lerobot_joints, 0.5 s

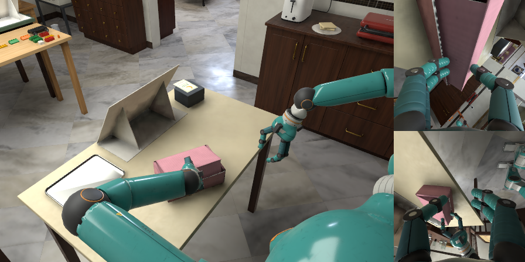R joints 145 86 -127 119 114 -46 -134, 475 -215 179, 17 32 -93, -99 5 -17, 44, tips 0 -31 145, 12 30 147, -12 30 146. L joints 112 57 -102 115 32 -39 -74, 572 22 107, 60 -45 -67, 73 -3 68, 38, tips 0 29 145, 12 -26 147, -12 -27 147. Torso joints 414. Base. Camera -41 373 897, 66 -39 -64, -50 -86 1
{"right_j1.pos": 144.7, "right_j2.pos": 86.0, "right_j3.pos": -127.3, "right_j4.pos": 118.7, "right_j5.pos": 114.2, "right_j6.pos": -46.4, "right_j7.pos": -133.6, "right_grip.pos": 35, "right_thumb_x.pos": 0.0, "right_thumb_y.pos": -31.2, "right_thumb_z.pos": 145.2, "right_index_x.pos": 11.5, "right_index_y.pos": 30.1, "right_index_z.pos": 146.5, "right_middle_x.pos": -11.5, "right_middle_y.pos": 30.4, "right_middle_z.pos": 146.3, "left_j1.pos": 111.9, "left_j2.pos": 57.2, "left_j3.pos": -102.2, "left_j4.pos": 114.9, "left_j5.pos": 31.7, "left_j6.pos": -38.9, "left_j7.pos": -73.8, "left_grip.pos": 30, "left_thumb_x.pos": 0.0, "left_thumb_y.pos": 28.9, "left_thumb_z.pos": 145.5, "left_index_x.pos": 11.5, "left_index_y.pos": -26.4, "left_index_z.pos": 146.5, "left_middle_x.pos": -11.5, "left_middle_y.pos": -26.6, "left_middle_z.pos": 146.8, "t1.pos": 414.1, "forward.pos": 0.0, "left.pos": 0.0, "turn_left.pos": 0.0}

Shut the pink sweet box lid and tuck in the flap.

{"right_j1.pos": 144.1, "right_j2.pos": 85.6, "right_j3.pos": -127.5, "right_j4.pos": 118.5, "right_j5.pos": 114.2, "right_j6.pos": -45.9, "right_j7.pos": -133.7, "right_grip.pos": 35, "right_thumb_x.pos": 0.0, "right_thumb_y.pos": -30.7, "right_thumb_z.pos": 145.2, "right_index_x.pos": 11.5, "right_index_y.pos": 30.0, "right_index_z.pos": 146.5, "right_middle_x.pos": -11.5, "right_middle_y.pos": 29.8, "right_middle_z.pos": 146.2, "left_j1.pos": 125.2, "left_j2.pos": 54.2, "left_j3.pos": -116.8, "left_j4.pos": 106.4, "left_j5.pos": 67.1, "left_j6.pos": -22.8, "left_j7.pos": -94.1, "left_grip.pos": 47, "left_thumb_x.pos": 0.0, "left_thumb_y.pos": 40.6, "left_thumb_z.pos": 145.5, "left_index_x.pos": 11.5, "left_index_y.pos": -38.5, "left_index_z.pos": 147.2, "left_middle_x.pos": -11.5, "left_middle_y.pos": -35.9, "left_middle_z.pos": 146.8, "t1.pos": 416.1, "forward.pos": 0.1, "left.pos": 0.1, "turn_left.pos": 0.0}
